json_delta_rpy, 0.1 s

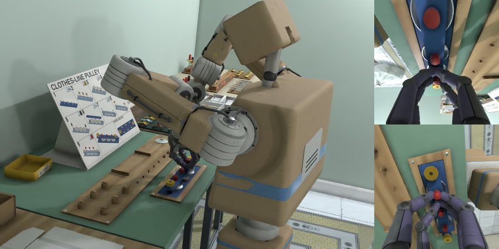R 288 -67 52, 0 0 -100, -100 6 0, 8, tips 0 -12 145, 0 13 145. L 284 -37 42, 8 -42 -90, 98 19 0, 0, tips 0 3 143, 0 -6 144. Base. Camera -325 1147 635, 44 -84 -32, -87 -49 9

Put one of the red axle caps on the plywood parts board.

{"right": {"grip": 0.00}}
